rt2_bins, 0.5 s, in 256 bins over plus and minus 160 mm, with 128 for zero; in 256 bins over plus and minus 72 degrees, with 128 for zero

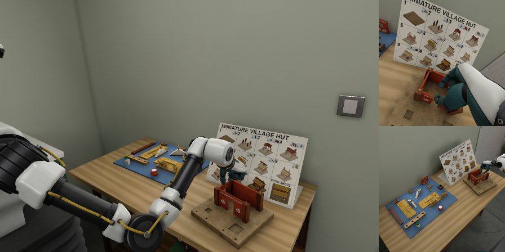R 576 -436 163, 10 25 -96, 97 -26 3, 9, tips 15 30 125, 16 64 126, 6 44 74, -10 40 66, -21 39 59. Base. Camera -127 -800 665, 75 57 -33, 59 -81 -5

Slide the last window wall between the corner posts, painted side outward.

0 128 134 132 128 128 128 233 128 128 128 128 128 128 128 128 128 128 128 128 128 128 128 128 128 128
